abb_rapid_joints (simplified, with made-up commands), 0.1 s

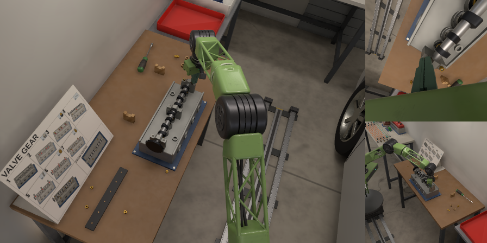R joints 14 49 61 0 70 162, 1027 -247 145, 1 0 -100, -6 100 0, 0. Torso joints 548. Base. Camera 194 300 1205, 50 -31 -81, -40 -91 11
MoveAbsJ [14.4,48.7,61.2,0.2,69.8,162.1], v10, fine, tool0;
g_MoveTo 0.0;
Set_torso [548.3];
Set_base [0.0,0.0,0.0];

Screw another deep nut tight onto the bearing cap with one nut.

MoveAbsJ [14.4,48.9,61.5,0.2,69.4,167.5], v30, fine, tool0;
g_MoveTo 0.1;
Set_base [-0.1,0.1,0.0];
